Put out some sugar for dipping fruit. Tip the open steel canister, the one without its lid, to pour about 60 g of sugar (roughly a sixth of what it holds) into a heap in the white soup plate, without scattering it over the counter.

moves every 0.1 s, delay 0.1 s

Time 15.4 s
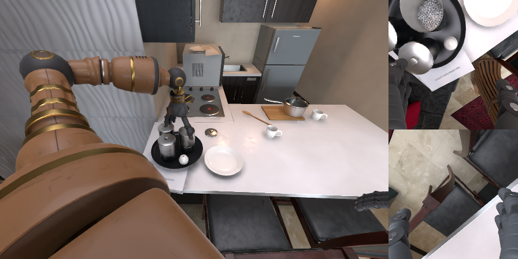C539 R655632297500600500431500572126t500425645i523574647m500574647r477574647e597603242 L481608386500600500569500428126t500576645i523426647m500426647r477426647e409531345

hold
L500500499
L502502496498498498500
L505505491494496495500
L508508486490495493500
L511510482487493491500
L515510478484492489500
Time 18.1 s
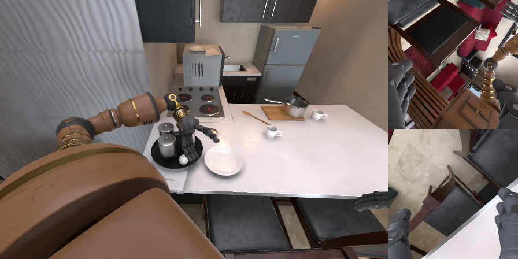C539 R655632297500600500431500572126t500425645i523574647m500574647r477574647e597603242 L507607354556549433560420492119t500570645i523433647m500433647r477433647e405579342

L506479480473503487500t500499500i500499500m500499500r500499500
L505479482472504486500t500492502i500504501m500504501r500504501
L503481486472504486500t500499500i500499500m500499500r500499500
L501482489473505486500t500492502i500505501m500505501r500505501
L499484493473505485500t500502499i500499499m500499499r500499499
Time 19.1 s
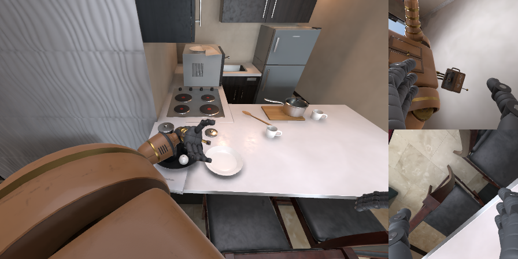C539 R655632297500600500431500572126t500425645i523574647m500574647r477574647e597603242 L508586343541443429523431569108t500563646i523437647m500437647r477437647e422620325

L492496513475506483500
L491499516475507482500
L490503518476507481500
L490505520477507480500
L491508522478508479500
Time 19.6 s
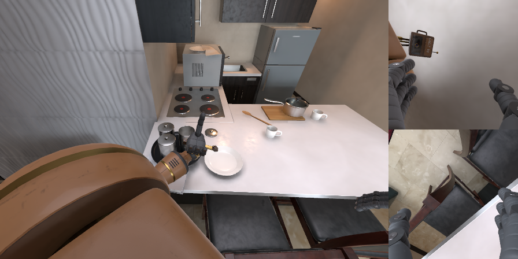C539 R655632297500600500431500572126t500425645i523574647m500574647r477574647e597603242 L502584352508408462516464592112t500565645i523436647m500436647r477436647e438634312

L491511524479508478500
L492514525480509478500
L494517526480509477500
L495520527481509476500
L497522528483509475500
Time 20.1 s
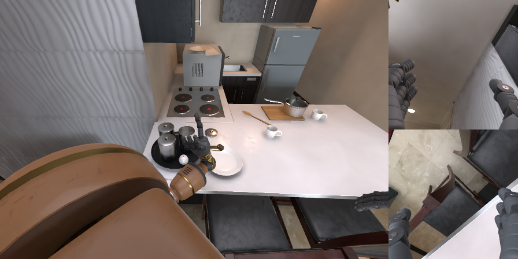C539 R655632297500600500431500572126t500425645i523574647m500574647r477574647e597603242 L497591366466406503523495597112t500565645i523436647m500436647r477436647e457641303

L499523529484509475500
L501524530484509474500
L503527531485508473500
L504528531486508473500
L505529530487508472500
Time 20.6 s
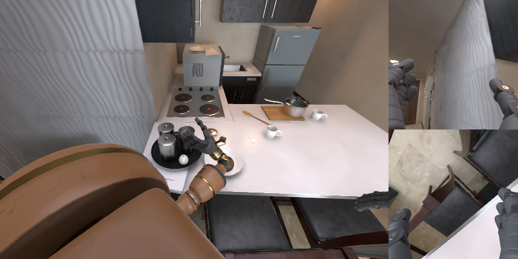C539 R655632297500600500431500572126t500425645i523574647m500574647r477574647e597603242 L496605383431437536540508591112t500565645i523436647m500436647r477436647e476640302

L506530530487507472500
L507531528487506473500
L507531526487506473500
L506530523488505475500
L505527519489503478500
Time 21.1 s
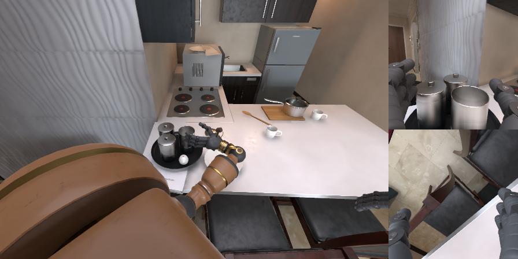C539 R655632297500600500431500572126t500425645i523574647m500574647r477574647e597603242 L500624400417489555555505584112t500565645i523436647m500436647r477436647e487634307

L504524514490502482500
L503519509492502485500
L501514505495502490500
L501507503497501494500
L500503502498500497500
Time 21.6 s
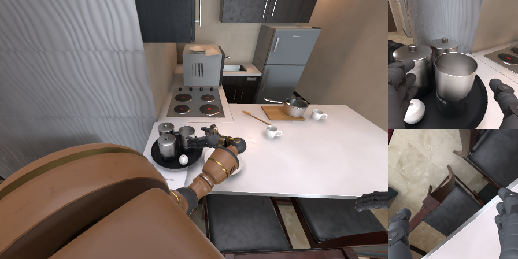C539 R655632297500600500431500572126t500425645i523574647m500574647r477574647e597603242 L502636407421522557559500581112t500565645i523436647m500436647r477436647e488632312

hold
hold
L499506501
L498513502
L493521506
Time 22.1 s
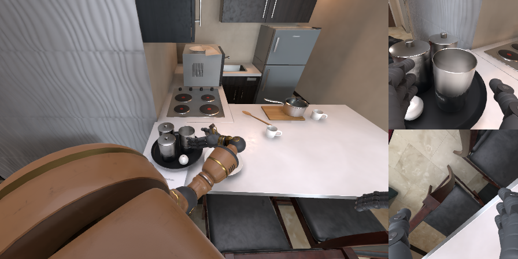C539 R655632297500600500431500572126t500425645i523574647m500574647r477574647e597603242 L502639408422526557559500581112t500565645i523436647m500436647r477436647e488631313

L487527511
L482527514
L480522515
L480517514
L481513512
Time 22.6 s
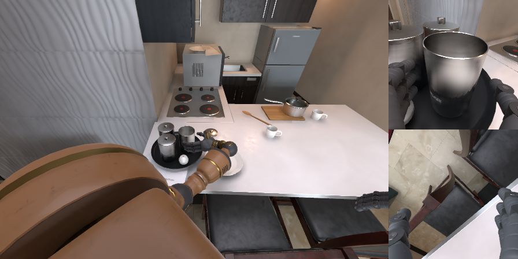C539 R655632297500600500431500572126t500425645i523574647m500574647r477574647e597603242 L495651414422525557559500581112t500565645i523436647m500436647r477436647e483631316

L484510510
L488507509
L492504506
L495501503
L498500501
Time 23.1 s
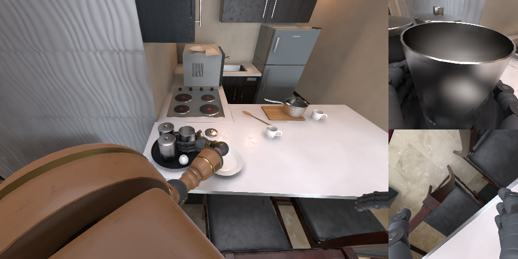C539 R655632297500600500431500572126t500425645i523574647m500574647r477574647e597603242 L487657419422525557559500581112t500565645i523436647m500436647r477436647e479630320

L499500500
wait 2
Lt500494500i500504500m500504500r500504500
Lt500487500i500512500m500512500r500512500
Li500512500m500512500r500512500
Li500512500m500512500r500512500
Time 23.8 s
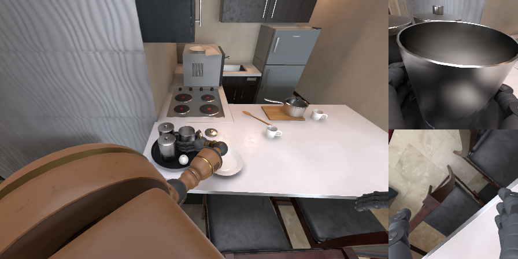C539 R655632297500600500431500572126t500425645i523574647m500574647r477574647e597603242 L486657420422526557559500581103t500561645i523440647m500440647r477440647e479630320

Lt500495500i500512500m500512500r500512500
Lt500498500i500510500m500499500r500499500
Lt500495502i500503501m500504501r500505501
Lt500481501i500506500m500509500r500510500
L501499500t500470499i500512500m500517500r500517500
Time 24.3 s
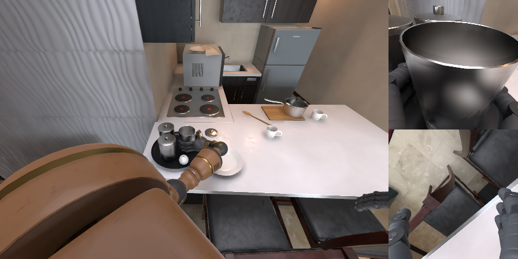C539 R655632297500600500431500572126t500425645i523574647m500574647r477574647e597603242 L486657420422526557559500581090t500556645i523452647m500448647r477448647e479630320

L500495499i500514500
L501489499t500469497i500519499m500521499r500522499
L505477499
L512469498502500498500m500522499
L525469495507501494500t500470497i500519499
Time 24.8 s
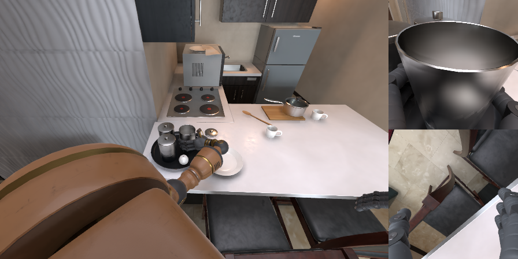C539 R655632297500600500431500572126t500425645i523574647m500574647r477574647e597603241 L488653419422526557559500581085t500552645i523452647m500449647r477448647e479630320

L536475494513500491500
R500500499 L541485494515500490500
L542493495515500490500
L541498495515501489500
L541499496515503488500
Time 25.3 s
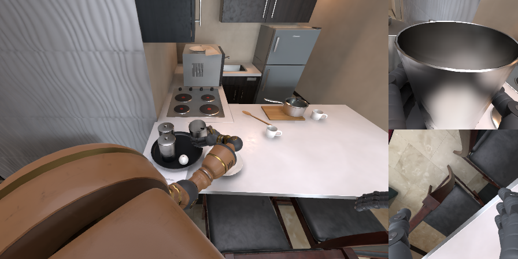C539 R655632297500600500431500572126t500425645i523574647m500574647r477574647e596603242 L506643417426525563557474578085t500552645i523452647m500449647r477448647e490628318

L541502495515506488500
L542502495514507489500
L542504495513508489500
L542504496513509488500
L541507496512510488500
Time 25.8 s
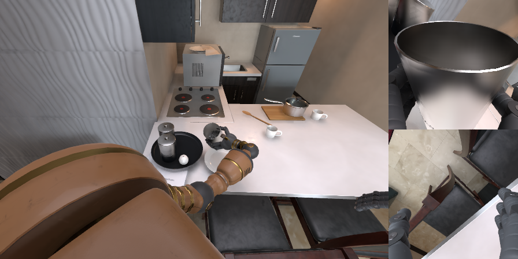C539 R655632297500600500431500572126t500425645i523574647m500574647r477574647e596603242 L529645415438521576555443561085t500551645i523452647m500449647r477448647e503624313

L542506497511510488500
L542507496510511488500
L542506496510512488500
L541508495509512488500
L537508496508511487500
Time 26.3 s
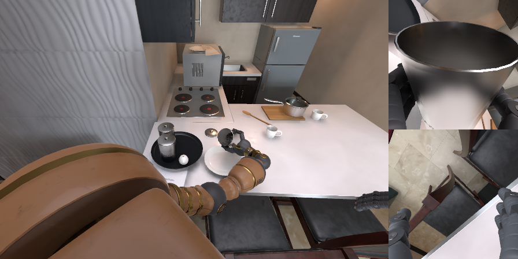C539 R655632297500600500431500572126t500425645i523574647m500574647r477574647e596603241 L553650414459516590549421537085t500551645i523452647m500449647r477448647e512619310

L521508496509507485500
L504505498510503484500
L496504498510501484500
L495502498510500483500
L494502497510500483500
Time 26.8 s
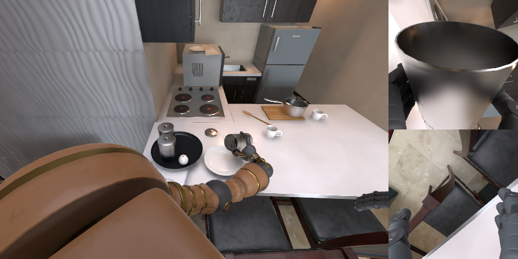C539 R655632297500600500431500572126t500425645i523574647m500574647r477574647e596603241 L563654412472508596529406517085t500551645i523452647m500449647r477448647e515617310

L494501496509500483500
L495501496508500485500
L495499496508500487500
L495498497506500491500
L497497498504499494500
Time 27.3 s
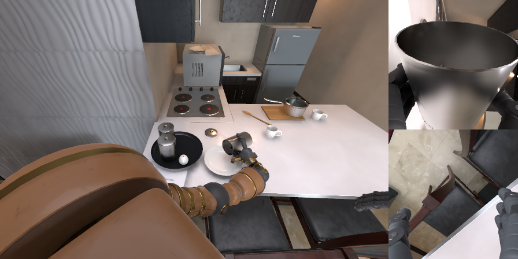C539 R655632297500600500431500572126t500425645i523574647m500574647r477574647e596603241 L560655411473500596501400501085t500551645i523452647m500449647r477448647e513619309

hold
L500497499
hold
hold
hold
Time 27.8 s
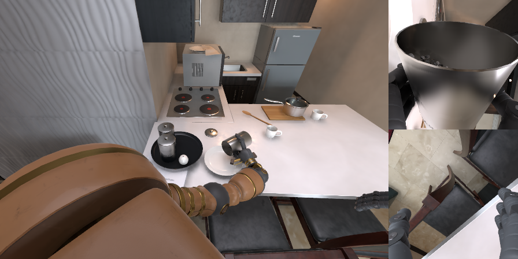C539 R655632297500600500431500572126t500425645i523574647m500574647r477574647e596603241 L560655411473499596496400497085t500551645i523452647m500449647r477448647e513619309

hold
L499497499
L499497498
hold
hold
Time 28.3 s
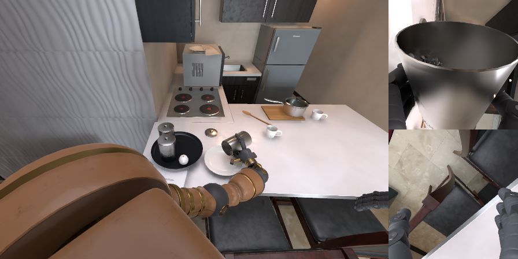C539 R655632297500600500431500572126t500425645i523574647m500574647r477574647e596603241 L559655410473499596496400498085t500551645i523452647m500449647r477448647e512619308

hold
hold
hold
hold
hold
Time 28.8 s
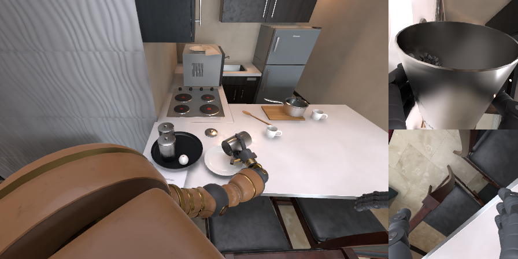C539 R655632297500600500431500572126t500425645i523574647m500574647r477574647e596603241 L560655410473499596496400498085t500551645i523452647m500449647r477448647e512620308

hold
hold
hold
hold
hold
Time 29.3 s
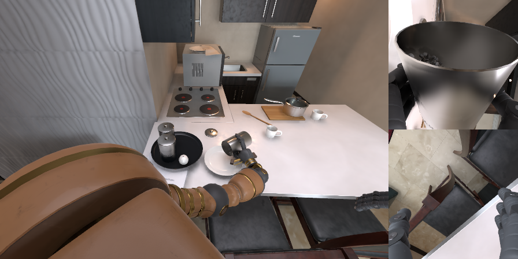C539 R655632297500600500431500572126t500425645i523574647m500574647r477574647e596603241 L560655410473499596496400497085t500551645i523452647m500449647r477448647e512620308

hold
hold
hold
hold
hold
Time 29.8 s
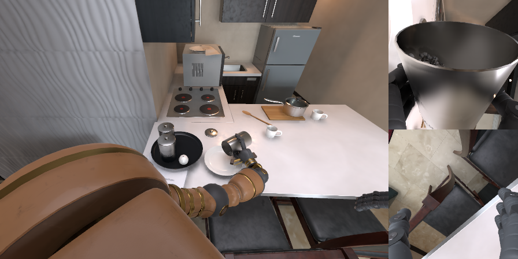C539 R655632297500600500431500572126t500425645i523574647m500574647r477574647e596603241 L559655410473499596496400497085t500551645i523452647m500449647r477448647e512620308

hold
hold
hold
hold
hold
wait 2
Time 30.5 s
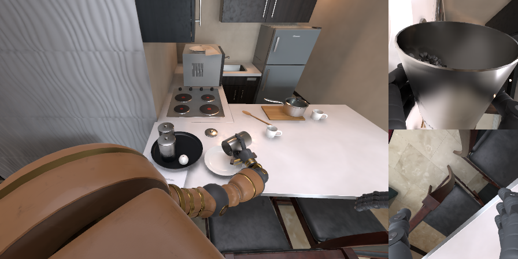C539 R655632297500600500431500572126t500425645i523574647m500574647r477574647e596603241 L559655410473499596496400497085t500551645i523452647m500449647r477448647e512620308

hold
hold
hold
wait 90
L499497499501500497500
L498496498502500495500
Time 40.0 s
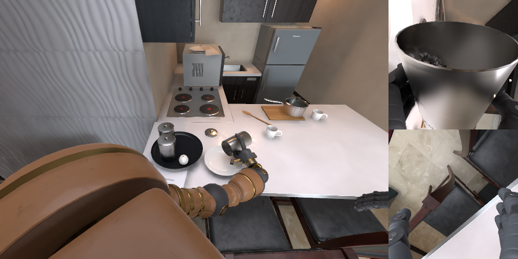C539 R655632297500600500431500572126t500425645i523574647m500574647r477574647e596603241 L559655410473499596496400497085t500551645i523452647m500449647r477448647e512620308

L497497498503500495500
L497498498503500496500
L497497498503500496500
L498497498503500495500
L498497498503500495500
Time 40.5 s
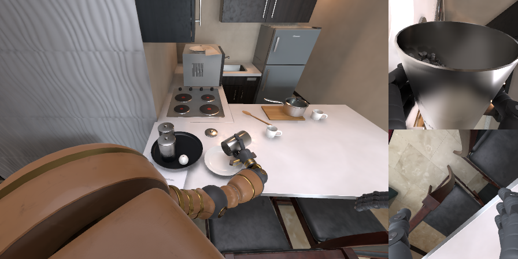C539 R655632297500600500431500572126t500425645i523574647m500574647r477574647e596603241 L558654410473497596489401493085t500551645i523452647m500449647r477448647e511621307

L498496498503500495500
L497497498503500495500
L497497498503500496500
hold
hold
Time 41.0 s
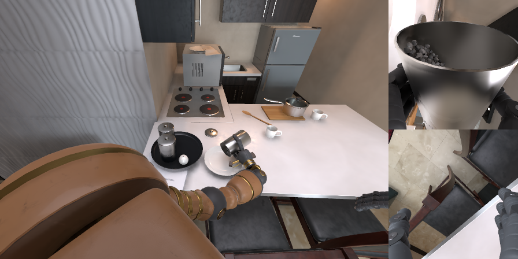C539 R655632297500600500431500572126t500425645i523574647m500574647r477574647e596603241 L557654409472494596481403488085t500551645i523452647m500449647r477448647e510622307

L499498499500500499500
hold
hold
L500497499
hold
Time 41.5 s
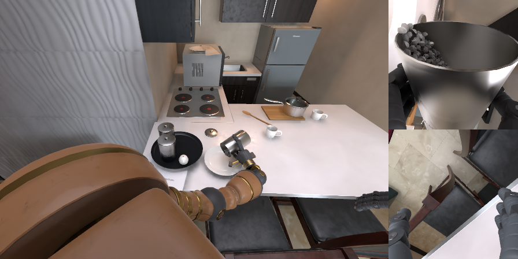C539 R655632297500600500431500572126t500425645i523574647m500574647r477574647e596603241 L557654409472494596480403488085t500551645i523452647m500449647r477448647e510622306

hold
hold
hold
hold
hold
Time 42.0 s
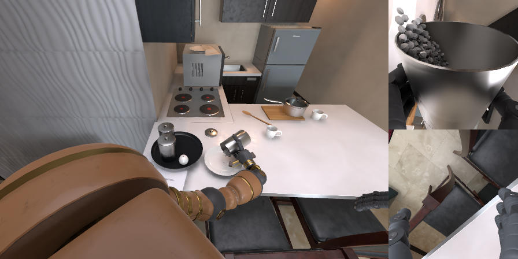C539 R655632297500600500431500572126t500425645i523574647m500574647r477574647e596603241 L557654409472494596480403488085t500551645i523452647m500449647r477448647e510622306

hold
hold
hold
hold
hold
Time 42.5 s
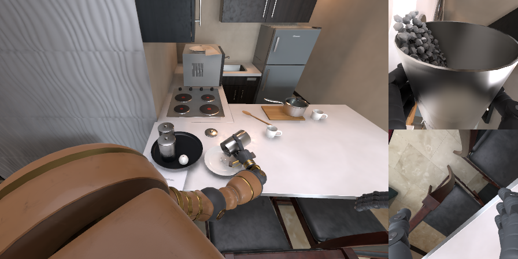C539 R655632297500600500431500572126t500425645i523574647m500574647r477574647e596603241 L557654409472494596480403488085t500551645i523452647m500449647r477448647e510622306

hold
hold
hold
hold
hold
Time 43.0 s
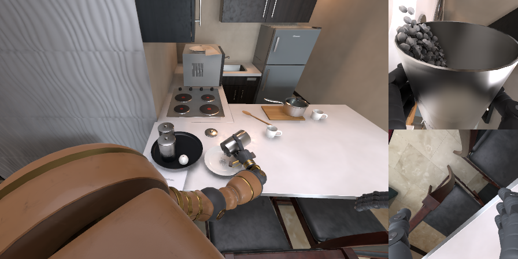C539 R655632297500600500431500572126t500425645i523574647m500574647r477574647e596603241 L557654409472494596480403488085t500551645i523452647m500449647r477448647e510622306

hold
hold
hold
hold
hold
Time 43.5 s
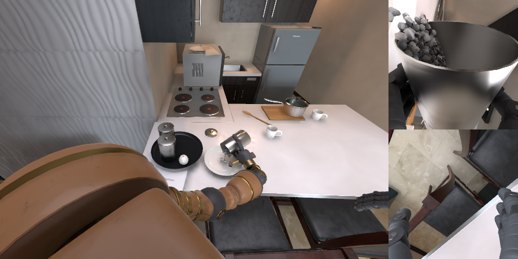C539 R655632297500600500431500572126t500425645i523574647m500574647r477574647e596603241 L557654409472494596480403488085t500551645i523452647m500449647r477448647e510622306

hold
hold
hold
hold
L499498499501500498500
